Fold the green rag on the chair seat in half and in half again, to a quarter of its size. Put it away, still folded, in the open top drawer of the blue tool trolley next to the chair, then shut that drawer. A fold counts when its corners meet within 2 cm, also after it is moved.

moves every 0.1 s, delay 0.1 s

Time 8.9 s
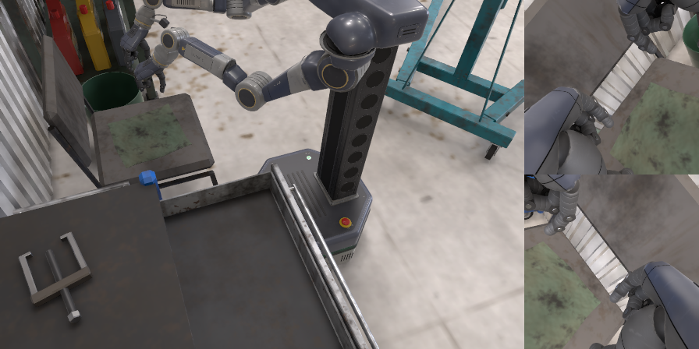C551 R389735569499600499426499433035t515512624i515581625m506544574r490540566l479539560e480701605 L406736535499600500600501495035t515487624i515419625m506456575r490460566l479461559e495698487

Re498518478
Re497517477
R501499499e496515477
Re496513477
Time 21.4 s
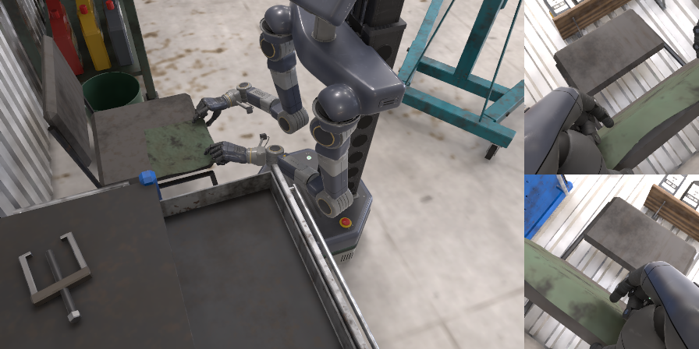C551 R437800560436561454450421464035t515512624i515581625m506544574r490540566l479539560e529775540 L454800513422562504562579497035t515488625i515419625m506456575r490460566l479461559e558777449

R501498500t500504500i500496500 L501499500t500496500i500504501
R502497501t500505500i500495500 L502497500i500505501
R502496502i500495500 L503496500t500496500i500505500
R502495501t500504500i500495500 L503495500t500496500i500506500
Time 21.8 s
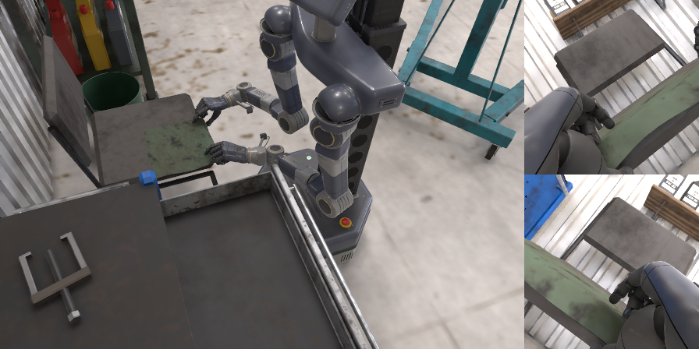C551 R438799560436561454450421464030t515516624i515577625m506544574r490540566l479539560e529775540 L454800513422562504562578497030t516484625i515423626m506456575r490460566l479461559e558777448

R502494501t500504500i500495500 L502494500t499496500i499506500
R502495501i500495500 L502495499t499496500i499505500
R502495501t500504500i500495500 L503495499t500496500i500507500
R502494501i500495500 L503495500t500495500i500507500
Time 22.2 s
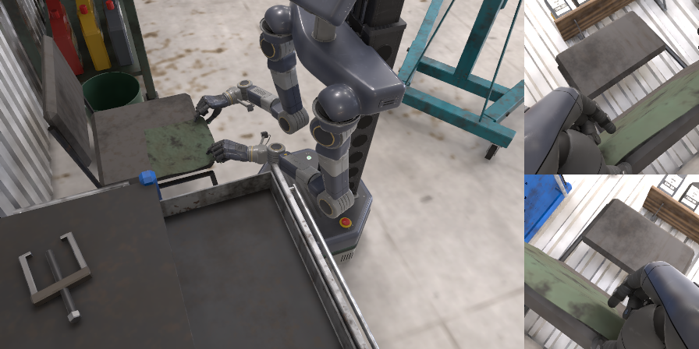C551 R438797561436561454450421464023t516520624i515572625m506544574r490540566l479539560e529775540 L455797513422562504562578497022t515480625i515429626m506456575r490460566l479461559e559777448

R502494501t500504500i500495500 L502495500t500495500i500507500
R502495501t500504500i500495500 L502494500t500495500i500507500
R502495501t499504500i500495500 L502494500t500495500i501507500
R502495501t499504500i500495500 L502495500t500494500i501507500
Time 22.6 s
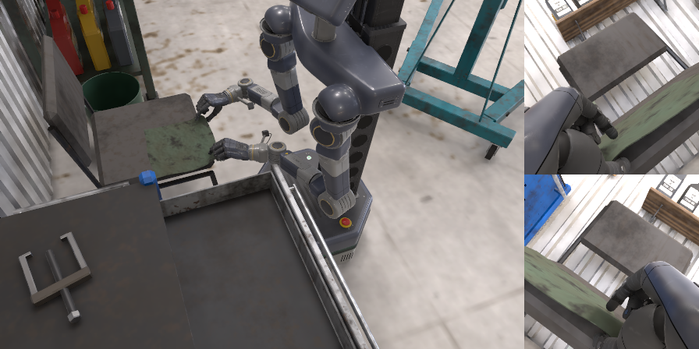C551 R439795561436561454450421464016t516524624i515566626m506544574r490540566l479539560e530775539 L456795513422562504562578497012t515474625i515438626m506456575r490460566l479461559e560777447

R502496501t499504500i500495500 L502496500t500494500i501507500
R502497501t500504500i500495500 L502497500t500495500i501507500
R502498501t500504500i500494500 L502498499t500494500i501507499
R502499501t500504500i501494500 L502499499t500494499i501507498
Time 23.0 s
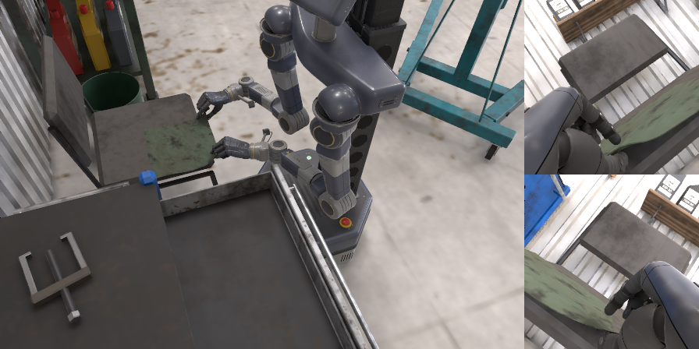C551 R440794562436561454450421464008t515529624i516560626m506544574r490540566l479539560e530775539 L457794513422562504562578497002t515468625i517446626m506456575r490460566l479461559e560777447

R502500501t500504500i501494500 L503500500t500494499i501506498
R502501501t500504500i501494500 L503502500t499494500
R502502501t500504500i501494499 L502502500
Rt500504500i501494498 L502502500t499494500
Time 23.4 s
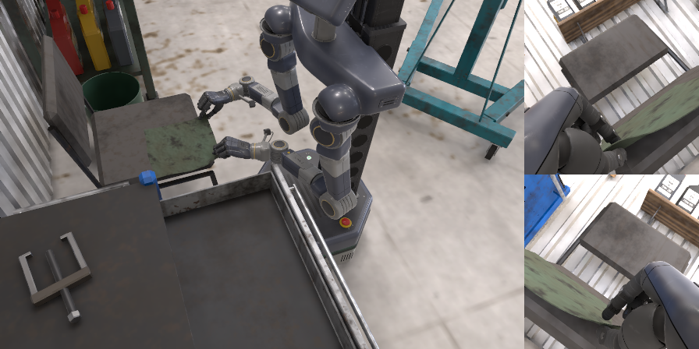C551 R440794562436561454450421464000t515534624i517553626m506544574r490540566l479539560e530775539 L458794513422562504562579497000t515464625i517449625m506456575r490460566l479461559e561777447

Rt500504500i501495499 Lt501493498m500500499r500500499
Rt500505500 Lt502486495i502512496m500500497r500500497l500500498
Rt500506500 Lt502480492i503519492
Rt500507500i500496499 Li503519492m500500497r500500497l501500497
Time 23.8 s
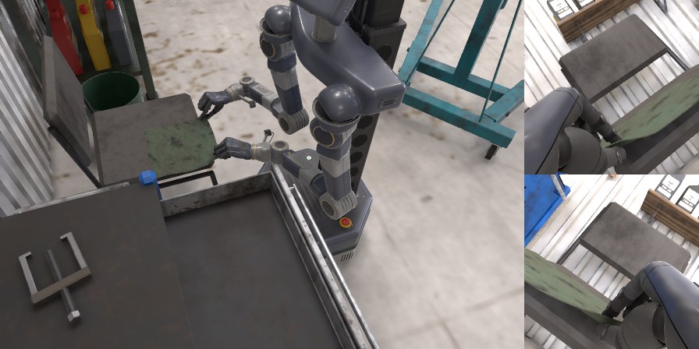C551 R441794562436561454450421464000t515536625i517551626m506544574r490540566l479539560e529775539 L458795513422562504562578497000t515463625i517449626m506456573r490460565l479461558e561777447

Rt500509499i499499500 Lt502480492m500500497r500500497
Rt501510497i501492498r500500499l500500499 Lm500500497r500500497l501499498
Rt502516494i503484494m500500497r500500497l500500498 Lm500500497r500500497l500500498
Rt503521491i504478491l500500497 Lm500500497r500500497l500500498
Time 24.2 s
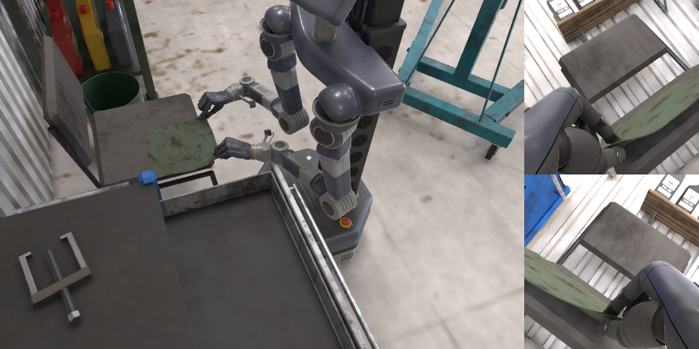C551 R441794562436561454450421464000t514538626i517552626m506544574r490540566l479539559e529775539 L458795513422562504562578497000t514463625i517449625m506456569r490460561l479460555e561777447

Rm500500497r500500497l501500497 Lm500500497l500500498
Rt501524491i502480491m500500497r500500497 Lm500500497r500499497l500499498
Ri503480491m500500497r500500497l501501497 Lm500500497l500499498
R500499500500500499500m500500497r500500497 L499499499
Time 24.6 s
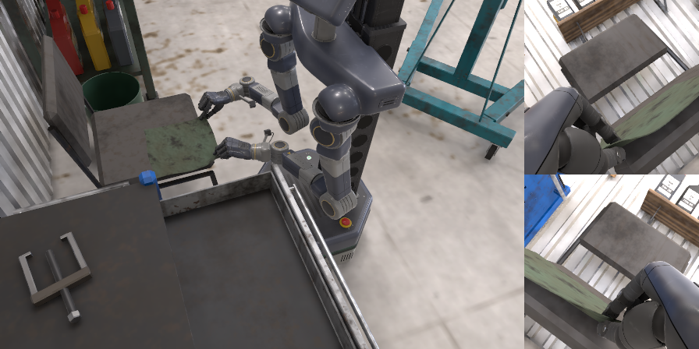C551 R441794562436561454450421464000t515538625i518551626m506544570r490540562l479539556e529775539 L458795513422562504562578497000t514463625i517449625m506456565r490459558l479460553e561777447

R497496499501500497500m500500497r500500497l500500498 L496495498501500497500m500499498r500499499l500499499
R493491497503500494500m500500497r500500497l500500498 L493490497503500493500
R489485496504500489500m500500497 L490485496504500490500r499499499l500499499
R486480495505500486500m500500497r499501498l500501498 L486480495505500487500r499499499
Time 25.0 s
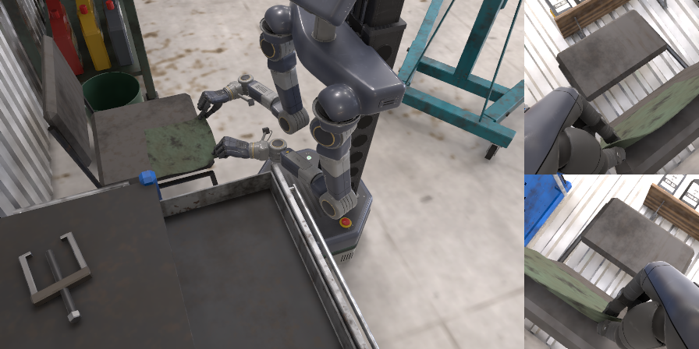C551 R439792562441567455445426462000t515538625i517551626m506544566r491540558l479540553e530775540 L456792512426567506567574499000t514463625i517449625m506455563r490458557l478459551e561777448

R483478494506500484500m500501498 L483477493506500484500
R481477493506500483500m500501498l500501499 L481476492506500483500r500499499
R480477492506500482500r500502499l500501499 L480477493506500482500
R479477492506500482500 L479478493506500481500r500499500
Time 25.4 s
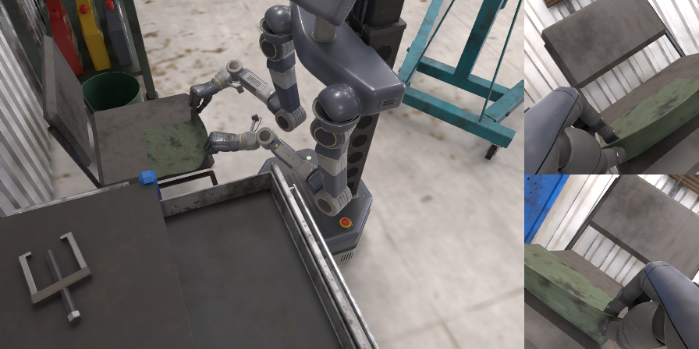C551 R431783559460583462429446456000t515538625i517552626m506545563r490541557l479541551e523778549 L448783509444582512583556505000t514462625i517449625m506455563r490457556l478458551e553778454

R478479492506500482500 L478479493506501481500
R478480492506501483500 L478481493507501482500
R480482492506501484500 L480483493506500484500
R482485493505500486500e459493528 L483485494505500486500
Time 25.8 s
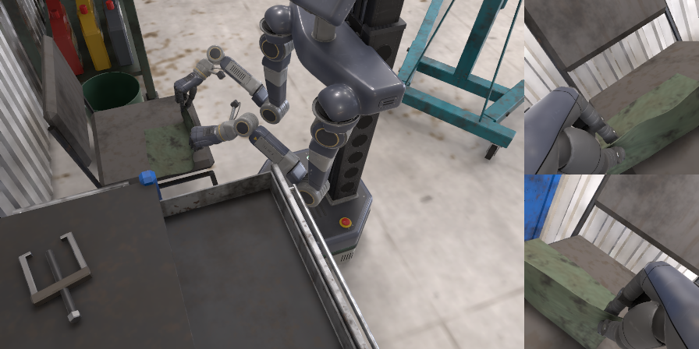C551 R422775556484594471417471452000t515539625i517552626m506545562r490542556l478541551e505778562 L439775507469593521595530509000t514462625i517449625m506455563r490457556l478458551e534777463

R485488495504500489500 L486488495504500489500
R490491497503501492500 L490491496503500492500
R496494497501500496500 L495495497502500495500
hold
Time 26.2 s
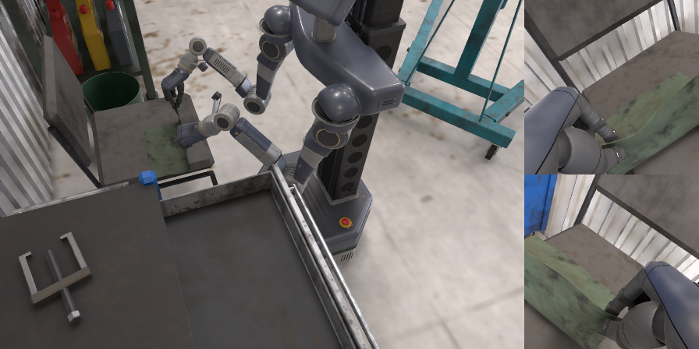C551 R417771554499597476414487451000t515539625i517552626m506545562r490542556l478541551e494775569 L434770505484595526598514510000t514462625i517449625m506455563r490457556l478458551e523774466

R501499499500500500500
L501499500
hold
hold
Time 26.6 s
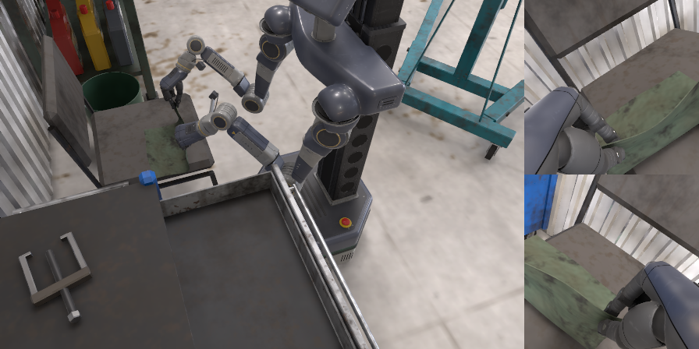C551 R417771554500597476414488451000t515539625i517552626m506545562r490542556l478541551e494775569 L434770505485595527599513510000t514462625i517449625m506455563r490457556l478458551e523774466

hold
hold
hold
hold
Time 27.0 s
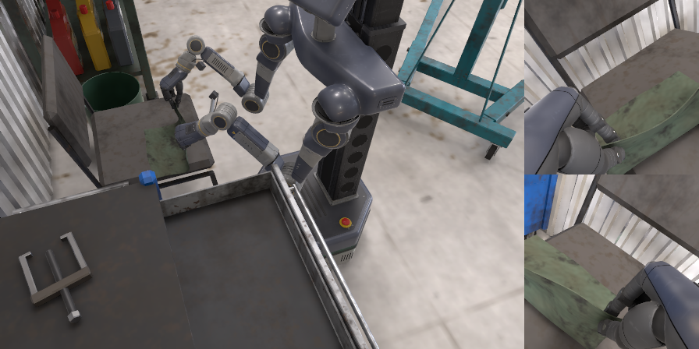C551 R417771554499597476414487451000t515539625i517552626m506545562r490542556l478541551e494775569 L434770505484595527599513510000t514462625i517449625m506455563r490457556l478458551e523774466

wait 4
R490504496502500496500 L490504496501500497500
R479510493503500492500 L479510492503500492500
R470516490504500489500 L469516489504500488500
R466520487505500486500t502522492 L464520487504500487500e468483506
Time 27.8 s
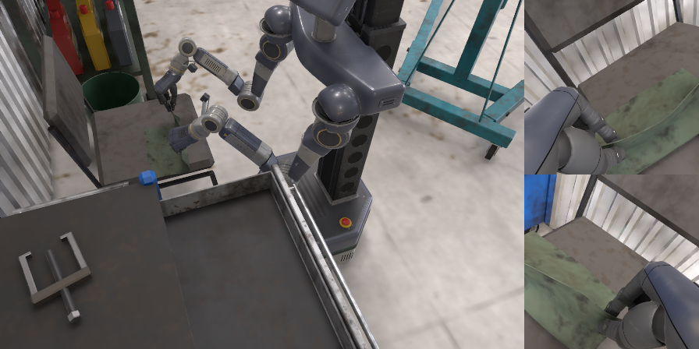C551 R409775552510597480413499451000t515539625i517552626m506545562r490542556l478541551e486772572 L426775502495595530599502510000t514462625i517449625m506455563r490457556l478458551e516771467

R465523487505500485500 L462523486505500486500e467480505
R467525488505501486500 L464526487505500486500
R471524490505501488500 L469525488505500487500
R476521491504500490500 L475522490504500489500
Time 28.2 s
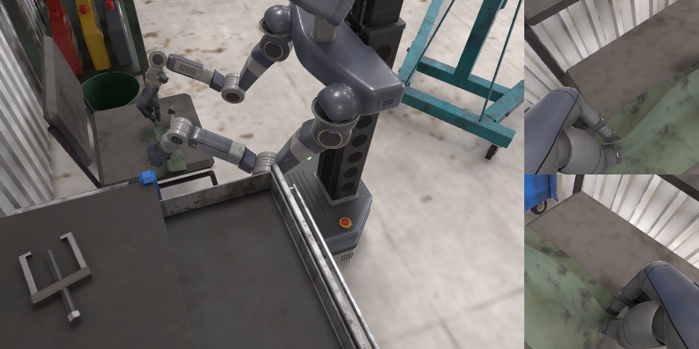C551 R395786547532594487415522452000t515540625i517553626m506545562r490542556l478541551e470763572 L411785497516592537598480509000t514462625i517449625m506455563r490457556l478458551e501761468

R482517493503500492500 L481518492503500492500
R488513495503500494500 L487513495502499494500
R494506497 L494506497
hold
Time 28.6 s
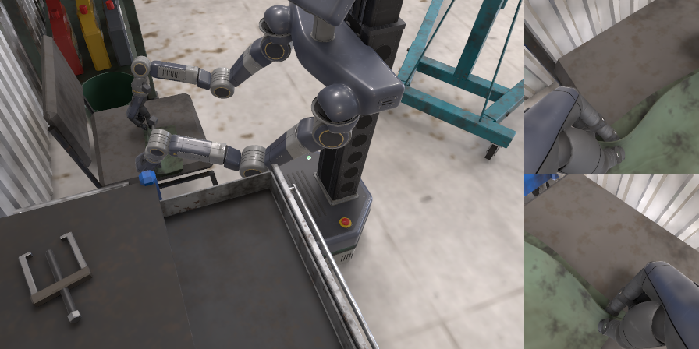C551 R389792545541591490418532452000t515540625i517553626m506545562r490542556l478541551e463757571 L405791495524588540595470508000t514462625i517449625m506455563r490457556l478458551e494754468

R501499500
L501500500
hold
hold
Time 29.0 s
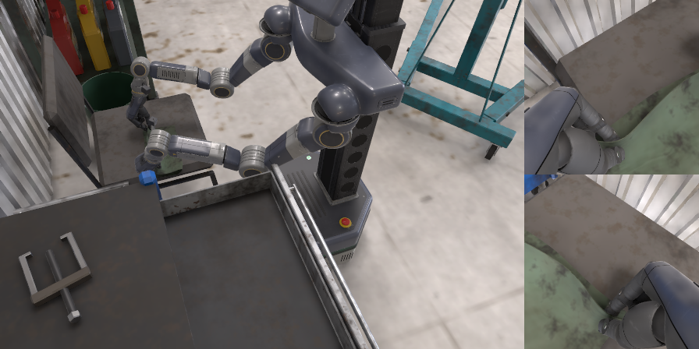C551 R389792545540591490418531452000t515541625i517553626m506545562r490542556l478541551e463757571 L405792495524589540595470509000t514462625i517449625m506455563r490457556l478458551e494755468

hold
hold
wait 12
R500497500t502519493i503478491 L500497499t502481493i503518492
R499495499t501507497i501491496m500499503r500499502l500499501 L499495499t502494497i501505498m500501503r500501502l500501501
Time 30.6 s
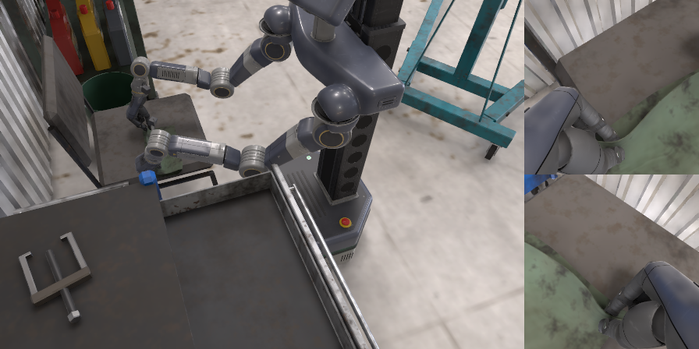C551 R389792545540591490418531452000t515541625i517554626m506545562r490542556l478541551e463757571 L405791495524589540595470509000t514462625i517449625m506455563r490457556l478458551e494755468

R499494499t500486500i498513500m500498507r500498507l501498505 L499494499t501515500i499481501m500500506r500502506l501502505
R499495499t500473500i498525500m500499507r500498508 L499495499t500528500i497466500m500502508r500501506l501503506
R499495499t501471499i499525499m500500505r500499507l500499507 L498496499t500529500i498468499m500501508r500501504l501501507
R498496498t500482499i499518499m500500502r500500504 L498496499t500517500i499482499m500500505r500500502
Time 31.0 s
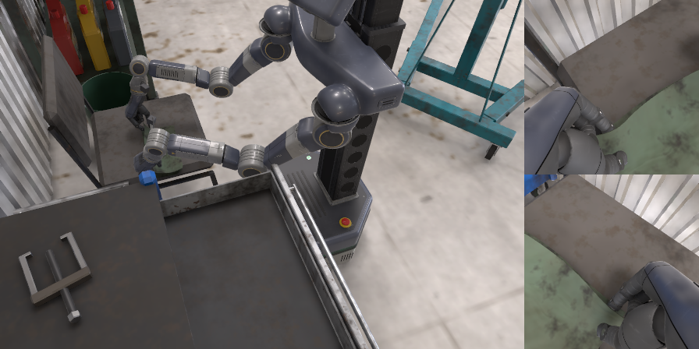C551 R389790545540591490418531452019t515523625i515571627m506543569r490540563l479539555e462756571 L404790495524589540595470509024t515480625i515425627m506457570r490459562l479461556e493753468

R497497498500500501500t500494499i500507499m500500505 L497497498500500501500i500496499m500499503r500500502
R497498498499500502500t500499500i500502500m500500504 L497498498499500502500r500500502l500500501
R497497498498500504500 L497497498499500504500r500500502
R496496498498500506500 L496496499498500506500
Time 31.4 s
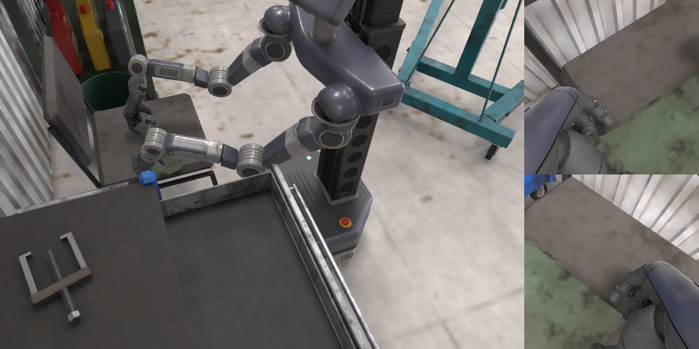C551 R387789544539592489417529452036t515512624i515581625m506543574r490540566l478539559e462756570 L403789494522589539596472509040t515491625i515416625m506456574r490459564l479461559e493753467

R494495498498500509500 L494495498497500508500r500501501
R493494497497500511500 L493494497497500510500r500501501
R493492497495500512500 L493492497496500513500
R493489498495500513500 L494490497495501515500
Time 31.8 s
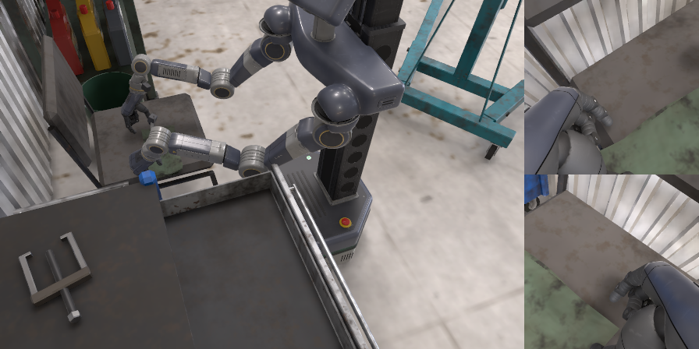C551 R383787543525596485414515451035t515512624i515581625m506543574r490540566l478539559e465759570 L399787493510593535598486510040t515491625i515416625m506456574r490460566l478461559e496756467

R495488500497498510500 L497485498495503514500
R498486501500494505500 L501483498495505513500
R500486503501492502500 L505484498496508514500
R502488504501492502500 L508486497497510515500
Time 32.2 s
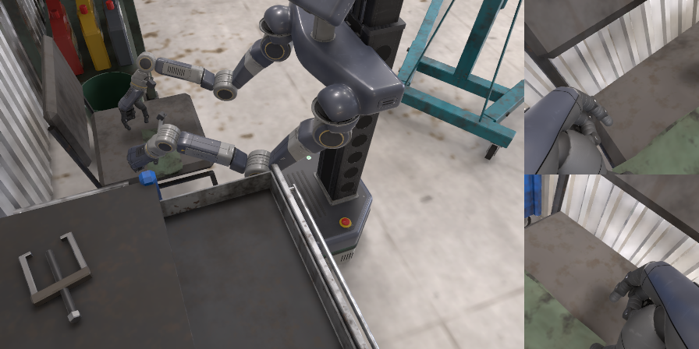C551 R381782543515597483416503446035t515512624i515581625m506543574r490540566l478539559e465759571 L397781492492596528600508504040t515491625i515416625m506456574r490460566l478461559e501762466

R503490505501492503500 L512492498499511515500
R504492505501491502500 L516498500501512514500
R505495506501491502500 L518501500503512513500
R506497507501492503500 L518502499503512513500
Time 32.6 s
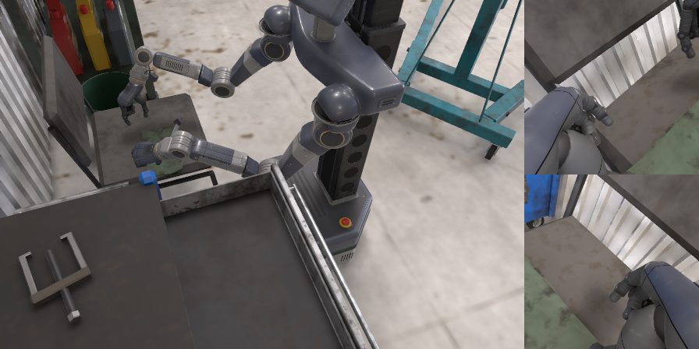C551 R382778545514598487424502435035t515512624i515581625m506543574r490540566l478539559e464757573 L402778492475592530595529487040t515491625i515416625m506456574r490460566l478461559e512769462

R506498507501492503500 L518503499503513513500
R506498507502491502500 L518503499503513513500
R507499507502491502500 L518503499502513513500
R507499507501492502500 L517503499502513513500
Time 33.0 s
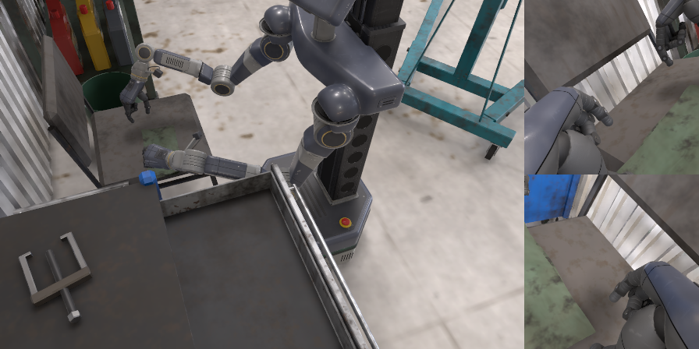C551 R384778549511599490433500426035t515512624i515581625m506543574r490540566l478539559e464757575 L409779492464585539583548472040t515491625i515416625m506456574r490460566l478461559e522774458

R507499507501492502500 L517503499502513513500
R507499507501491502500 L517503500502513514500
R507499507501491503500 L517505500501512514500
R507499507501492503500 L515507500499509515500
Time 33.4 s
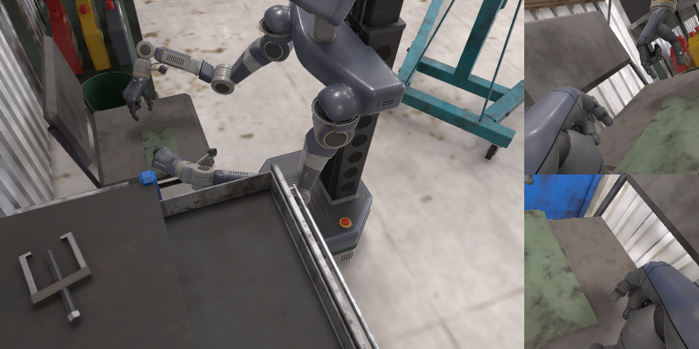C551 R387778552509599493443499418035t515512624i515581625m506543574r490540566l478539559e465757577 L416780492456576549565564459040t515491625i515416625m506456574r490460566l478461559e529776456

R507499507501492502500 L512509501496504516500
R506498507501491502500 L509513501493499516500
R506498507502491502500 L506515502491497516500
R507499507502492502500 L505516502491496516500
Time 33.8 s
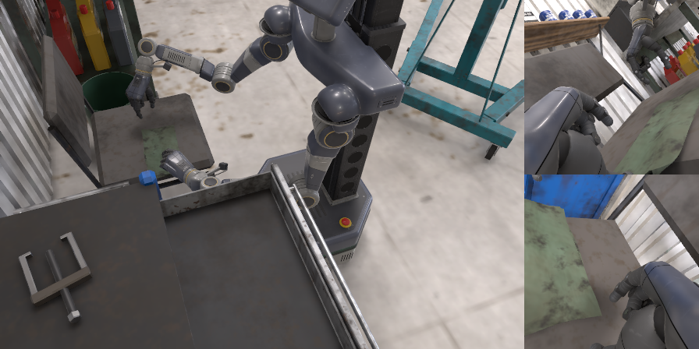C551 R389778556506600496454499411035t515512624i515581625m506543574r490540566l478539559e465756579 L420785492441567545546574451040t515491625i515416625m506456574r490460566l478461559e537778457

R507499507501492502500 L505516502491495516500
R507499507501491503500 L505515502491495516500
R507498507501492502500e501497508 L505515502491496515500
R506499507501493502500 L504515503491496514500
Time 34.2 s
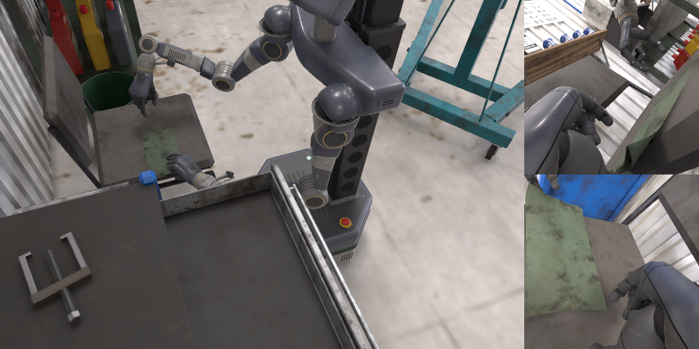C551 R392778559502600498466499406035t515512624i515581625m506543574r490540566l478539559e466756581 L421792493424556533532576444040t515491625i515416625m506456574r490460566l478461559e544778458

R505499506501493502500 L503513505492496512500
R505499504501494501500 L501511507494497510500
R503498503501496501500 L498509510496498506500
R502499502500497501500 L497506512498499503500
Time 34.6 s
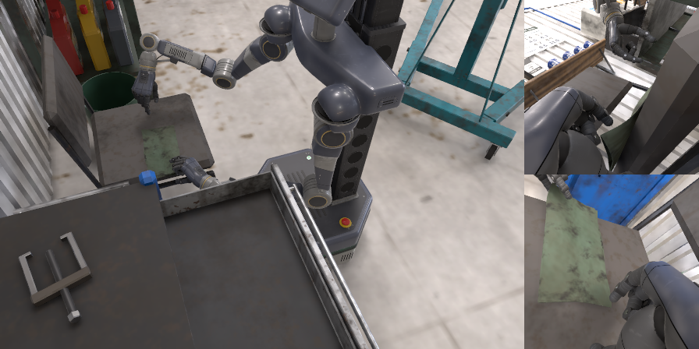C551 R394778561500600500475500403035t515512624i515581625m506543574r490540566l478539559e466755582 L422797495414546523523575437040t515491625i515416625m506456574r490460566l478461559e545778458

R502499501 L498502508
L500500503
hold
hold
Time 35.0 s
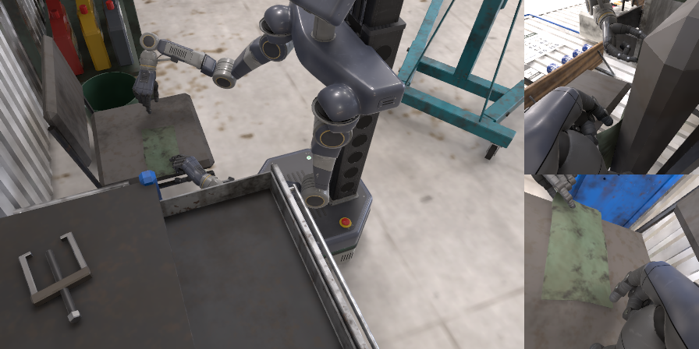C551 R394778562500600500477500403035t515512624i515581625m506543574r490540566l478539559e466755583 L421798498413545522522574437040t515491625i515416625m506456574r490460566l478461559e544778458

hold
hold
L501499499
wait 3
R503502492500501500500
R506504483500502500500
R508506475501502500500
